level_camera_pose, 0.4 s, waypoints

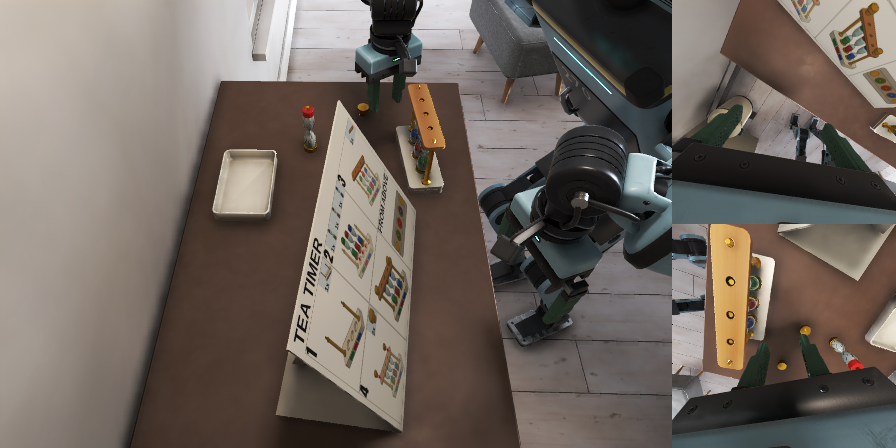R 86 654 776, 1 100 0, -86 1 -50, 42. L 249 602 355, 0 100 0, -33 0 94, 110. Base. Camera 809, -1 80 59, 100 1 0
R522664444501600500414501450042 L562650339500600500467500594110 B500500500

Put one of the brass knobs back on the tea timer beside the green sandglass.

R509685447500600501446501416042
